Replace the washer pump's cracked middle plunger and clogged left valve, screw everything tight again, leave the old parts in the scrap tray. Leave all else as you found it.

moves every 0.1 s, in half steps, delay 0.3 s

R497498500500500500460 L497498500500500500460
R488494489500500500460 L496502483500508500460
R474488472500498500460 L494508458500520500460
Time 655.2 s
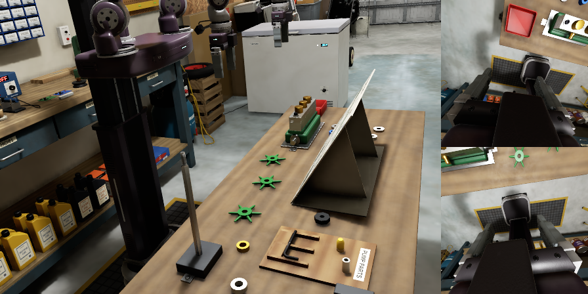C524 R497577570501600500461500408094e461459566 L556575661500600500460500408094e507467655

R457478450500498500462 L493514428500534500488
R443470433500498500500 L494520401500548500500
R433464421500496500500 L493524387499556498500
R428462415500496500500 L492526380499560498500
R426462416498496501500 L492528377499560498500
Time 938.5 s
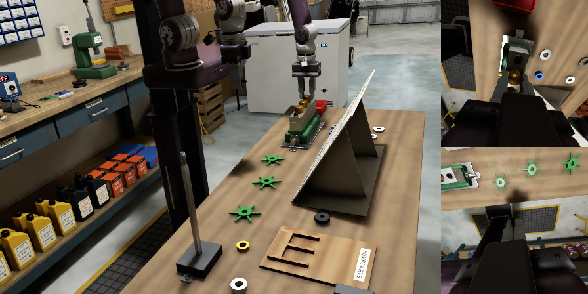C524 R506581537500600500463500407005e473469567 L569616603500600500585500447028e550494621

L498500501500618500500
L498500501499616498500
L498500501499614498500
L498500501500616500500
L498500501500616500500
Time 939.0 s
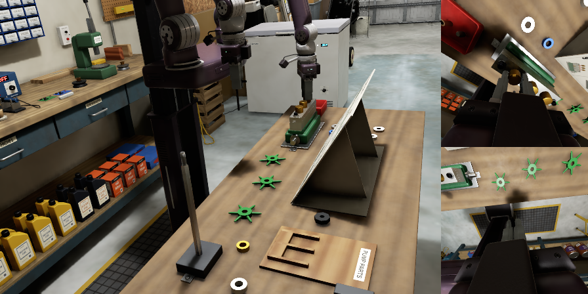C524 R506581537500600500463500407005e473469567 L569616603500600500494500400028e550494620

L498500501500616500500
L498500501500616500500
L498500501500616500500
L498500501500614500500
L498500501499614498500
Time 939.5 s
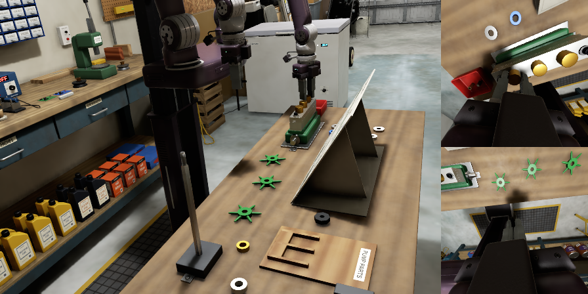C524 R506581537500600500463500407005e473470567 L569616603500600500410500457028e550494620

L498500501499614498500
L498500501500616500500
L498500501500616500500
L498500501499614498500
L498500501499614498500
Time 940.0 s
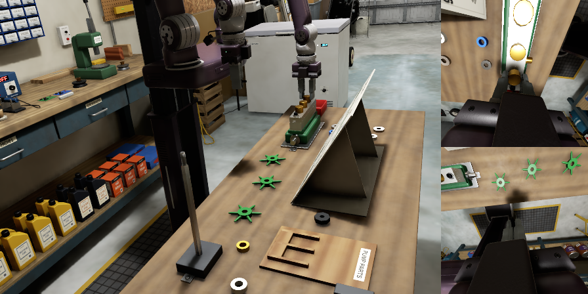C524 R506581537500600500463500407005e473470567 L569617603500600500419500558028e550494620

L498500501500616500500
L498500501500608500500
L498500501499568498500
hold
L498500501500504500500
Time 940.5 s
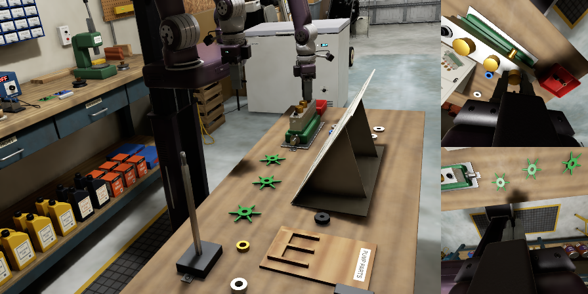C524 R506581537500600500463500407005e473470567 L569617603500600500512500599028e550494620

hold
hold
L498498501500500500500
hold
hold
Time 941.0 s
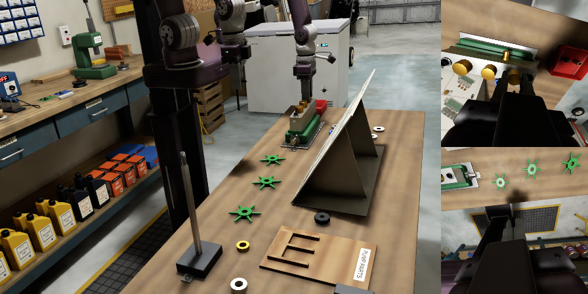C524 R506581537500600500463500407005e473470567 L569617603500600500542500591028e550494620

hold
L498498501500486500510
L498500501500466500508
L498500501500432500500
L498498501500402500500
L498498501500388500500
L498498501500386500500
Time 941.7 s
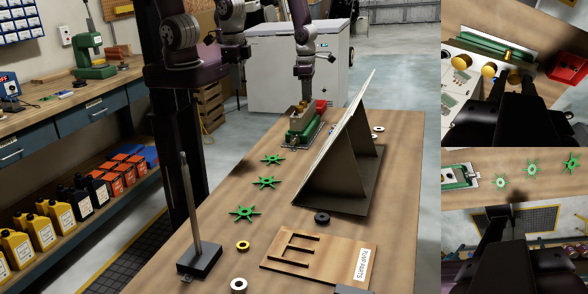C524 R506581537500600500463500407005e473469567 L569617603500600500525500597036e550494620

L498498501500384500500
L498498501500384500500
L498500501500384500500
L500500503500386500500
L498498504500386500500
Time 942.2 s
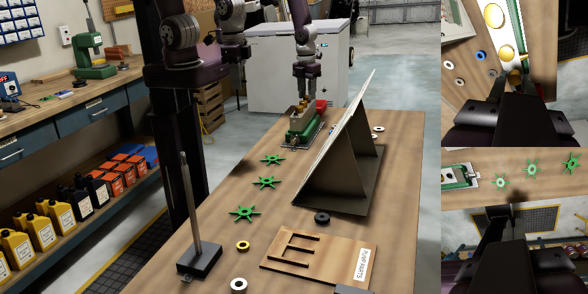C524 R506581537500600500463500407005e473469567 L569617602500600500430500571036e550494620

L497498503500386500500
L498498501500384500500
L498500501500384500500
L498500501500386500500
L498498501500386500500
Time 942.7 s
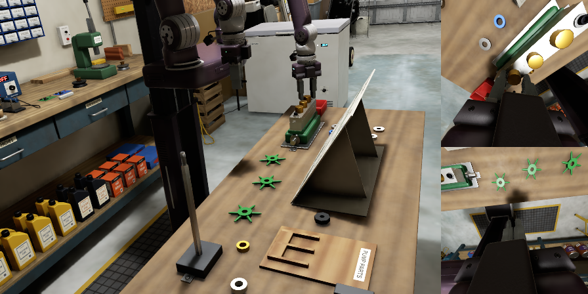C524 R506581537500600500463500407005e473469567 L569617603500600500404500472036e550494620

L498498501500386500500
L498498501500386500500
L498498501500384500500
L498498501499384498500
L498498501499384498500
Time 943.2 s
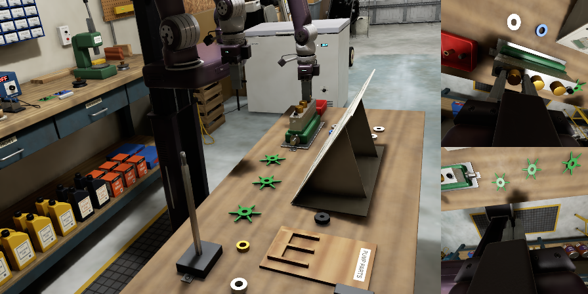C524 R506581537500600500463500407005e473469567 L569617603500600500478500402036e550494620

L498498501500386500500
L498498501500386500500
L498500501500384500500
L498500501499384498500
L500498503499386498500
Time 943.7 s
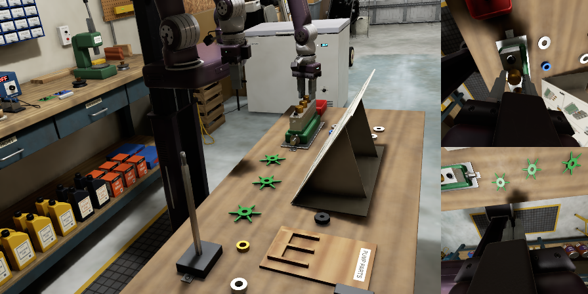C524 R506581537500600500463500407005e473469567 L569617603500600500575500434036e549494620

L497498503500384500500
L498498501500392500500
L498498501500432500500
hold
hold
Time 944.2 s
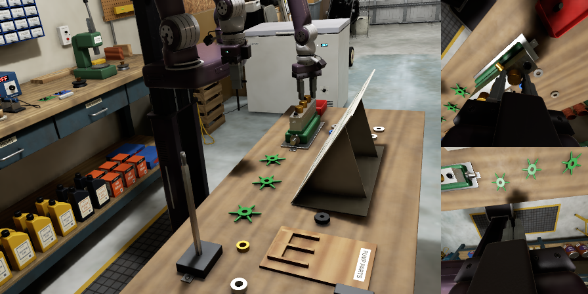C524 R506581537500600500463500407005e473470567 L569617603500600500594500533036e549495621

hold
L498500501500514500464
L498500501500532500500
L498500501500566500500
L498500501499598498500
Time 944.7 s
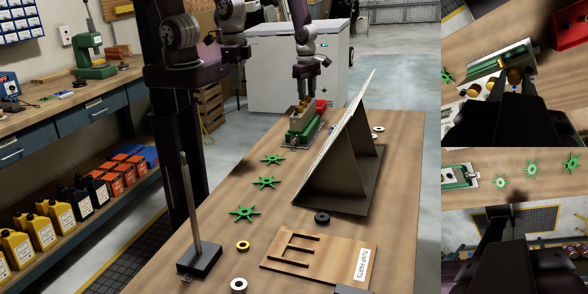C524 R506581537500600500463500407005e473470567 L569617603500600500586500550036e549495621

L498500501499612498500
L498500501500614500500
L498500501500616500500
L498500501500616500500
L498500501500614500500
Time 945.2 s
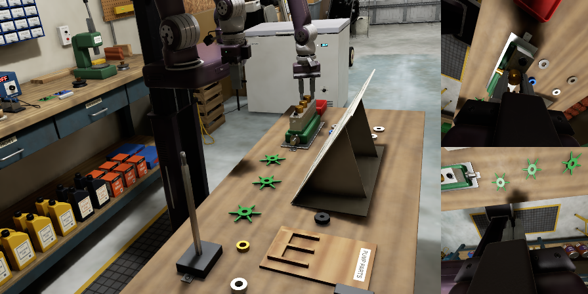C524 R506581537500600500463500407005e473469567 L569617603500600500597500476028e549495621

L498500501500614500500
L498500501500614500500
L498500501500616500500
L498500501500616500500
L498500501500614500500
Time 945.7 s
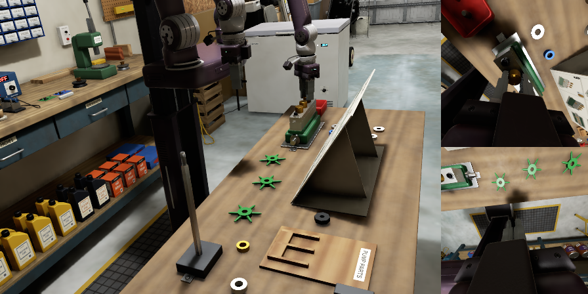C524 R506581537500600500463500407005e473470567 L569617603500600500526500404028e549495621

L498500501500616500500
L498500501500616500500
L498500501500614500500
L498500501500616500500
L498500501500616500500
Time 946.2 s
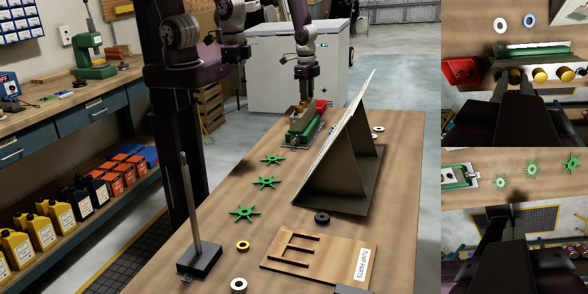C524 R506581537500600500463500407005e473470567 L569617603500600500428500431028e549495621

L498500501500614500500
L498500501500614500500
L498500501500616500500
L498500501500616500500
L498500501500614500500
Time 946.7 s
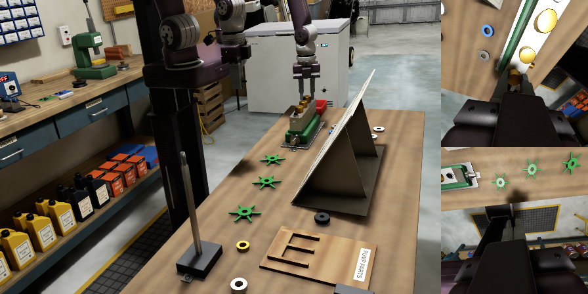C524 R506581537500600500463500407005e473470567 L569617603500600500405500530028e549495621

L498500501500616500500
L498500501500616500500
L498500501500614500500
L498500501500606500500
L498500501500568500500
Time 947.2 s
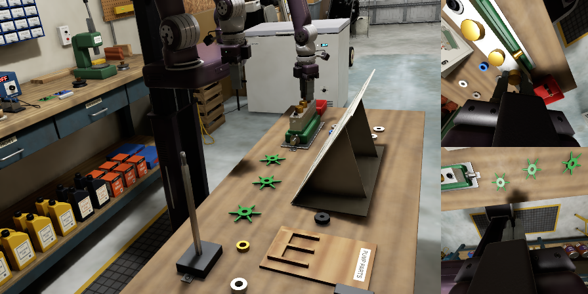C524 R506581537500600500463500407005e473470567 L569617603500600500481500598028e549495621

hold
L498500501500504500500
hold
hold
L498500501500486500510
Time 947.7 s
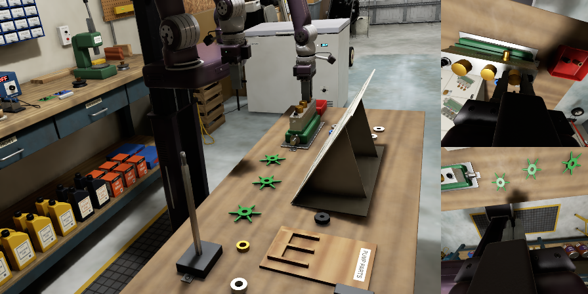C524 R506581537500600500463500407005e473470567 L569617603500600500542500591028e549495621

L498498501500468500508
L498498501500434500500
L498498501500402500500
L498498501500386500500
L498498501500384500500
L498498501500384500500
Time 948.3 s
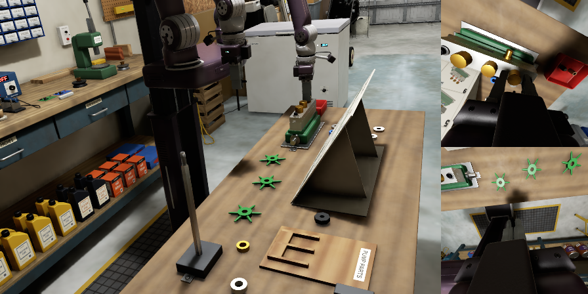C524 R506581537500600500463500407005e473470567 L569617603500600500517500598036e549495621

L498498501500386500500
L498498501500386500500
L498500501500384500500
L500500503500384500500
L500498503500386500500
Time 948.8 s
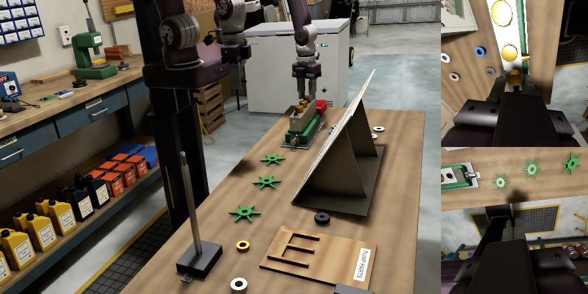C524 R506581537500600500463500407005e473469567 L569617603500600500422500563036e549495621

L498498501500386500500
L498498501500386500500
L498498501500386500500
L498498501500384500500
L497500503500384500500
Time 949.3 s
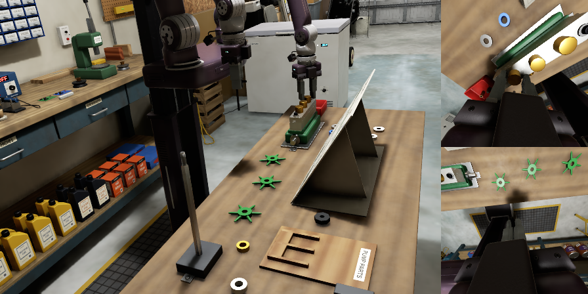C524 R506581537500600500463500407005e473469567 L569617603500600500407500462036e549495621

L497500503500386500500
L498498501500386500500
L498498501499386498500
L498498501499384498500
L498498501498384501500
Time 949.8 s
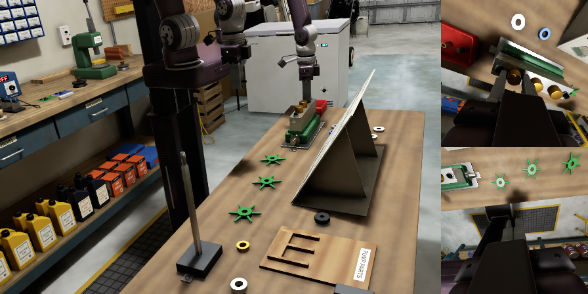C524 R506581537500600500463500407005e473470567 L569617603500600501489500401036e549495621

L498498501498384501500
L498500501500384500500
L498500501500386500500
L498498501500386500500
L500498503500386500500
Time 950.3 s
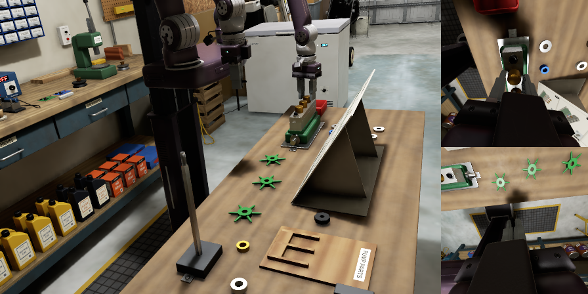C524 R506581537500600500463500407005e473470567 L569617603500600500582500443036e549495621

L500498503500394500500
L498498501500432500500
L498498501502474499500
hold
hold
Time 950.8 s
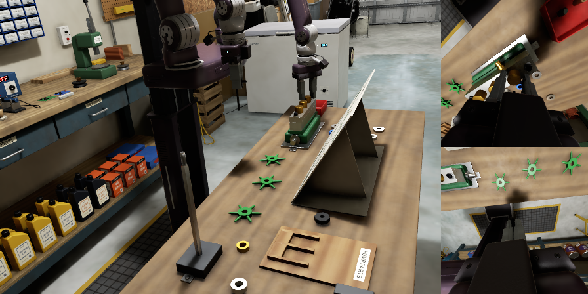C524 R506581537500600500463500407005e473470567 L569617603500600500591501541036e549495621

L498500501500514500464
L498500501500532500500
L498500501499566498500
L498498501497598500500
L498500501500614500500
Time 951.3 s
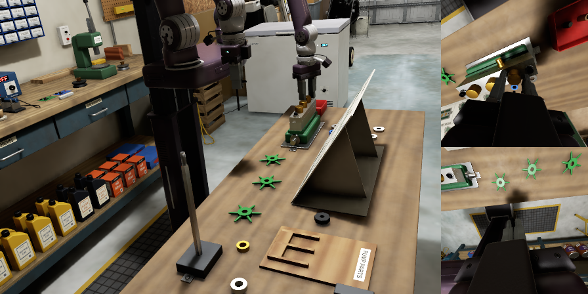C524 R506581537500600500463500407005e473470567 L569617603500600500588500548034e549495621

L498500501500616500500
L498500501500616500500
L498500501500614500500
L500500503500614500500
L500500503500616500500
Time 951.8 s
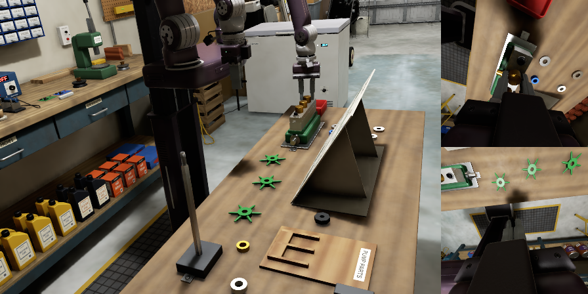C524 R506581537500600500463500407005e473469567 L569617603500600500594500466028e549495621

L498500501500616500500
L498500501500614500500
L498500501500616500500
L498500501500614500500
L498500501500616500500
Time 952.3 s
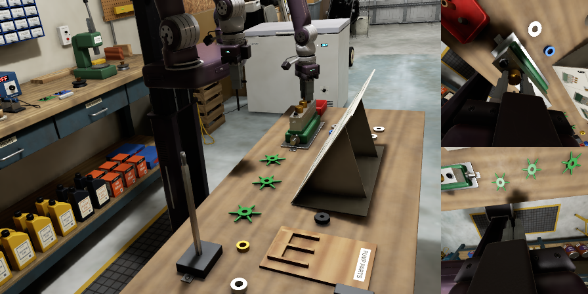C524 R506581537500600500463500407005e473470567 L569617603500600500516500401028e549495621

L498498501500616500500
L498498501500616500500
L498500501500616500500
L498498501500614500500
L498498501500614500500
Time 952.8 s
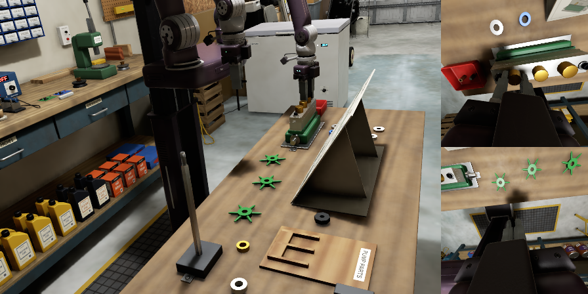C524 R506581537500600500463500407005e473470567 L569617603500600500421500439028e549495621

L498498501500614500500
L498500501500616500500
L498500501500616500500
L498500501500614500500
L498500501500614500500
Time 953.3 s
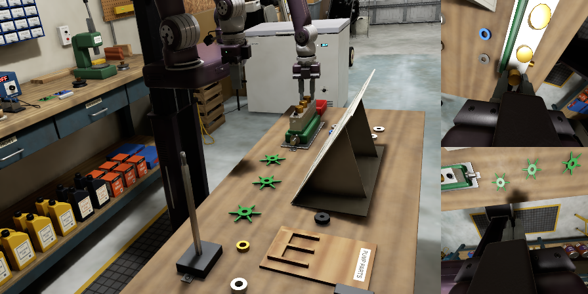C524 R506581537500600500463500407005e473470567 L569617603500600500408500540028e549495621

L498500501500614500500
L498500501500616500500
L498500501500608500500
L498500501500568500500
hold
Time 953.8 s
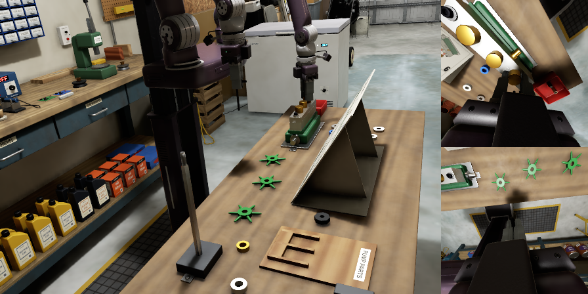C524 R506581537500600500463500407005e473470567 L569617603500600500491500600028e549496621

hold
hold
L498498501500486500510
L498498501500468500508
L498498501500434500500
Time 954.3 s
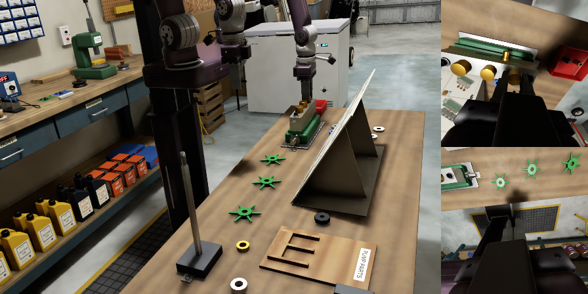C524 R506581537500600500463500407005e473470567 L569618603500600500541500591028e549496621

L498498501500404500500
L498498501500388500500
L498498501500386500500
L498498501500384500500
L498498501500384500500
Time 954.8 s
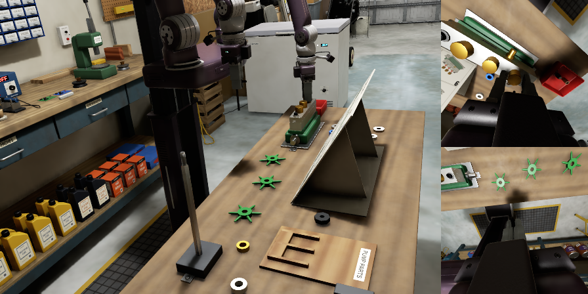C524 R506581537500600500463500407005e473470567 L569617603500600500497500600036e549496621

L498498501500384500500
L498500501500386500500
L498500501500384500500
L498498501500384500500
L498498504500386500500
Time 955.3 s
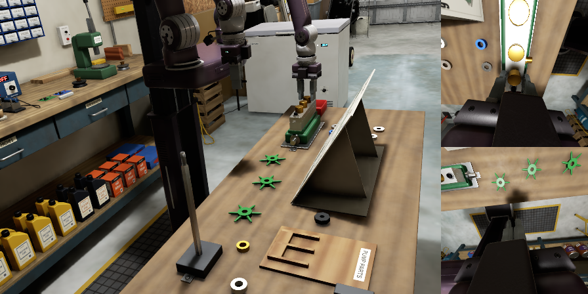C524 R506581537500600500463500407005e473470567 L569617602500600500411500545036e549496621

L498498504500386500500
L498498501500386500500
L498498501500384500500
L498500501500386500500
L498500501500384500500
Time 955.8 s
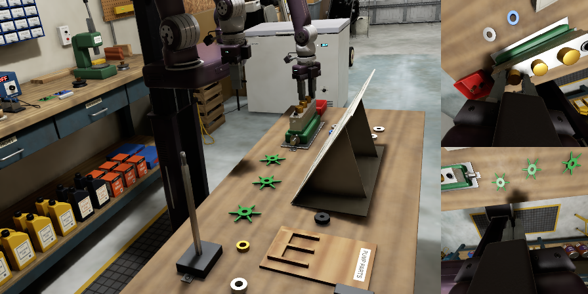C524 R506581537500600500463500407005e473470567 L569617603500600500417500444036e549496621

L498498501500384500500
L498498501500386500500
L498498501499386498500
L498498501499386498500
L498498501500386500500
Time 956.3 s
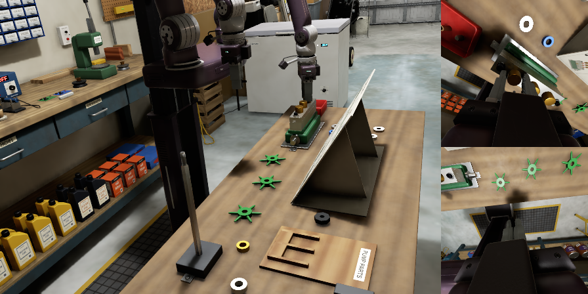C524 R506581537500600500463500407005e473470567 L569617603500600500510500400036e549496621

L498498501500386500500
L498500501500384500500
L498500501499386498500
L498498501499386498500
L498498501500392500500
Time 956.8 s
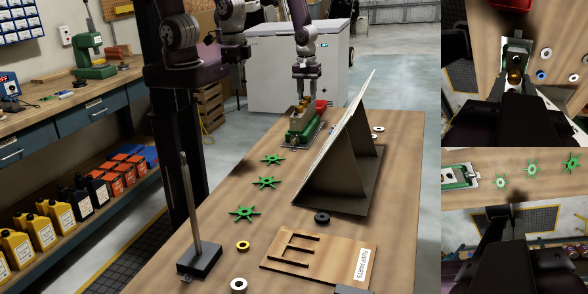C524 R506581537500600500463500407005e473470567 L569617603500600500592500461036e549496621

L497498503500432500500
L500498503500474500500
hold
hold
L498500501500514500464
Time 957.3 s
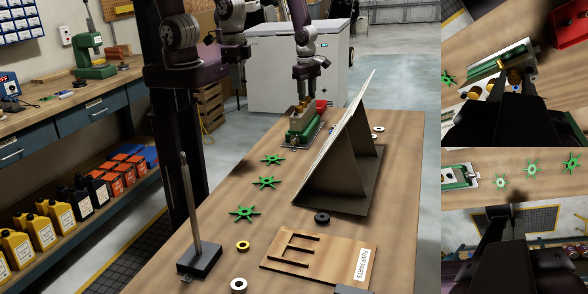C524 R506581537500600500463500407005e473470567 L569618603500600500587500550036e549496621

L498500501500534500500
L498498501499568498500
L498498501499598498500
L498498501500610500500
L498498501500614500500
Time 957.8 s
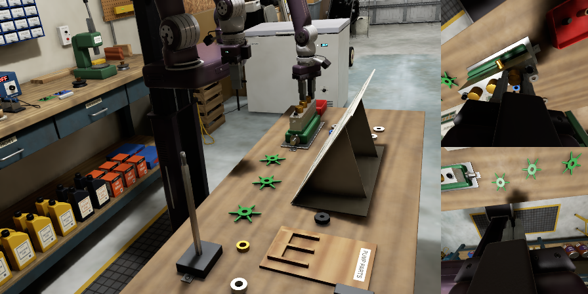C524 R506581537500600500463500407005e473469567 L569618603500600500591500542028e549496621

L498498501500616500500
L498498501500616500500
L498498501500616500500
L498498501500614500500
L498498501500614500500
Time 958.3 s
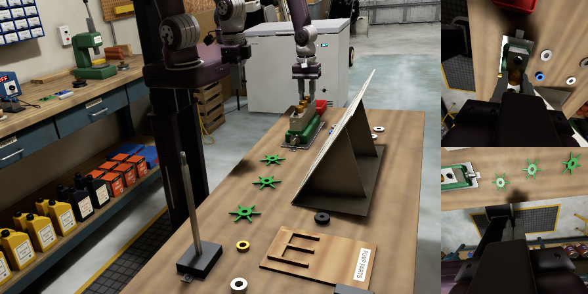C524 R506581537500600500463500407005e473470567 L569618603500600500585500447028e549496621

L498498501500616500500
L498498501500618500500
L498498501500470500500
hold
hold
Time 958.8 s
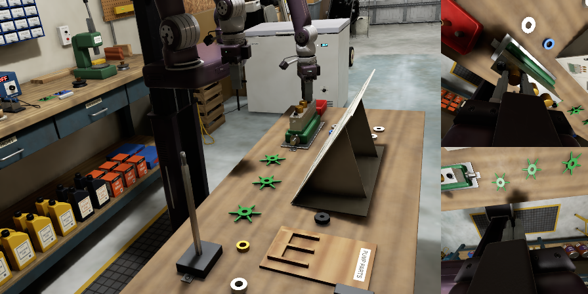C524 R506581537500600500463500407005e473469567 L569618603500600500495500400029e549496621

hold
hold
L498498501500516500500
L498498501499530498500
L498498501499538498500
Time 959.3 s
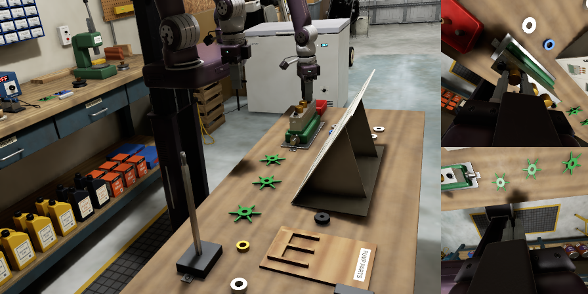C524 R506581537500600500463500407005e473470567 L569618603500600500508500400028e549496621

L498498501500540500500
L498498501500540500500
L498498501500540500500
L498498501500540500500
L498498501500540500500
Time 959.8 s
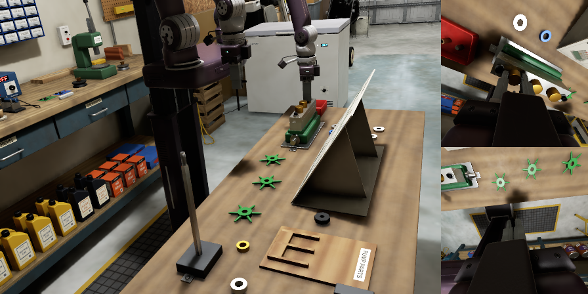C524 R506581537500600500463500407005e473470567 L569618603500600500480500402028e549496621

L498498501500540500500
L498498501500536500500
L498498501500524500500
hold
hold
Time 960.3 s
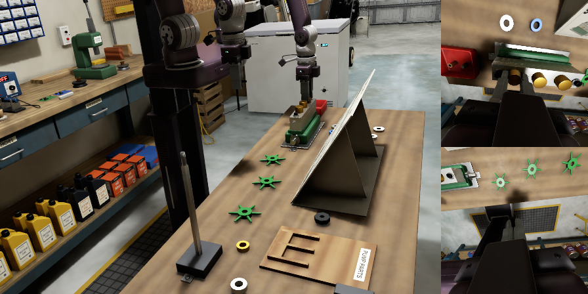C524 R506581537500600500463500407005e473470567 L569618603500600500448500415028e549496621

L498500501499502498510
hold
L498498501500500500500
hold
L498496501
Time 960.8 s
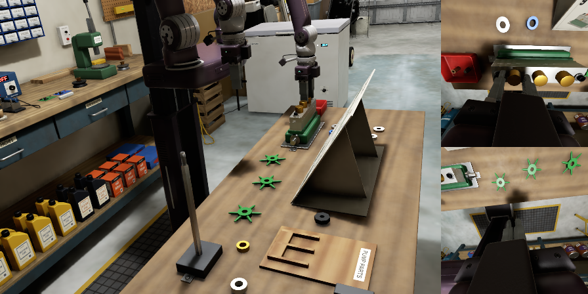C524 R506581537500600500463500407005e473469567 L569618603501600500442500419038e548496621

L498480504500502500500
L498462510500504500500
L498450533500508500500
R501498504500498500500 L498446561500512500500
R517502515500490500500 L499452594500516500500
